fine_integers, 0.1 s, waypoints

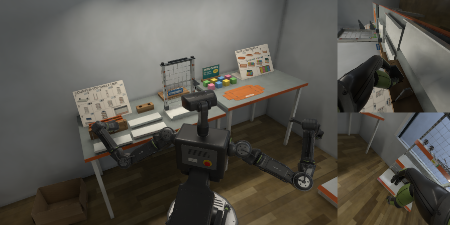R 289 -580 868, 7 -5 -100, 86 -50 8, 42, tips 15 18 124, 24 75 125, 6 75 125, -10 40 66, -21 39 59. L 131 707 807, 50 51 -70, -70 71 1, 0, tips 14 -38 125, 23 -50 125, 7 -53 124, -10 -42 56, -22 -42 51. Base. Camera -976 -238 1798, 78 34 -53, 36 -93 -7
28874,-57984,86780,26571,15293,547,4202,1461,1816,12417,2378,7513,12532,593,7523,12507,-975,4008,6567,-2115,3946,5907,13144,70710,80690,-9029,22024,3881,0,1440,-3756,12465,2298,-4982,12543,657,-5259,12428,-993,-4208,5627,-2190,-4195,5103,0,0,0

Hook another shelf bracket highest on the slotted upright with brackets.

28900,-58075,86709,26594,15281,513,4205,1466,1759,12424,2375,7517,12529,557,7600,12506,-984,3994,6486,-2089,3950,5917,16262,65453,84231,-9022,22036,3873,0,1643,-5088,11980,2298,-4782,12443,597,-4928,12269,-993,-4308,5527,-2157,-4198,5085,-39,9,-4
